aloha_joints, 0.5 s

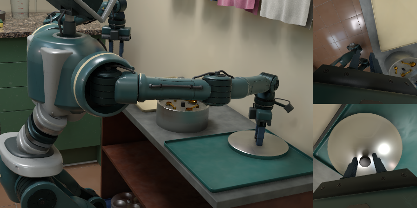R joints 90 27 -100 47 -83 83 -124, 622 -270 791, 0 0 -100, -60 -80 0, 44. L joints 98 71 -70 123 -72 111 -72, 340 296 970, 1 0 -100, 79 -61 1, 27. Torso joints 266. Base. Camera -472 -1311 1441, 50 79 -35, 85 -52 6
[1.709, 1.237, -1.223, 2.146, -1.264, 1.936, -1.259, 0.25, 1.564, 0.469, -1.740, 0.821, -1.456, 1.445, -2.156, 0.40, 0.266, 0.000, 0.000, 0.000]

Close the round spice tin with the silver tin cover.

[1.709, 1.237, -1.223, 2.146, -1.264, 1.936, -1.259, 0.25, 1.564, 0.469, -1.740, 0.821, -1.456, 1.445, -2.156, 0.00, 0.266, 0.000, 0.000, 0.000]
